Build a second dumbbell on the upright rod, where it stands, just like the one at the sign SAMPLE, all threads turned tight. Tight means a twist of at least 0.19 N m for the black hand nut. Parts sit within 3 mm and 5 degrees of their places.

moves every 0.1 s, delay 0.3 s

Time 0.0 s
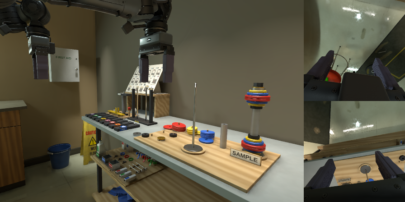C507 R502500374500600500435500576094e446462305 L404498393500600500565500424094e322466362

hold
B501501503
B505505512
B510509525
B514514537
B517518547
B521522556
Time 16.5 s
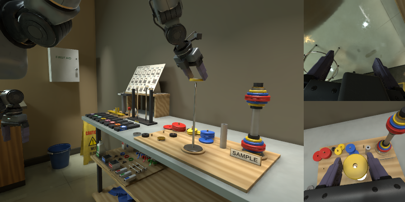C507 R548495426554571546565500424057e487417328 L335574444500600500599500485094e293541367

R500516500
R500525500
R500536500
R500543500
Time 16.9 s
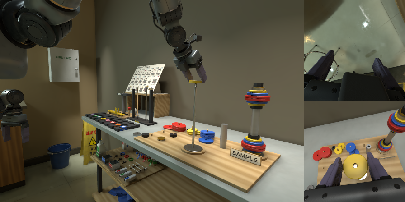C507 R548498426553571546565500424057e488418329 L335574444500600500599500485094e293541367

R500546500
R500547500
R500547500
R500546499
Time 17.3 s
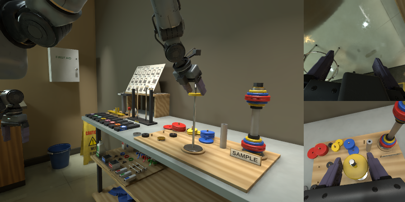C507 R548513426553571546565500424057e493424332 L335574444500600500599500485094e293541367

R499546500
R500547500
R500547500
R500545500
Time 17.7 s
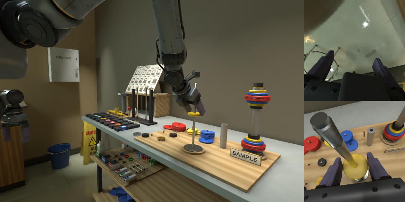C507 R548534426553571546565500424057e500432339 L335574444500600500599500485094e293541367

R500540500
R500534500
R500524500
R500516500499500500511
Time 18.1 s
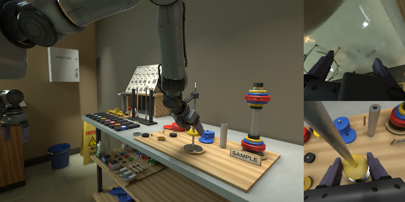C507 R548555426553571546565500424057e507444347 L335574444500600500599500485094e293541367

R500508500
R500502499500500500500
hold
hold
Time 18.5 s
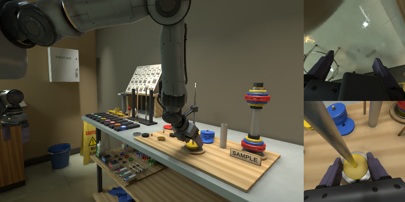C507 R548567426553572546565500424057e509452352 L335574444500600500599500485094e293541367

hold
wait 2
R489491497500502500500
R478482494499504500516
R471477500498508500500
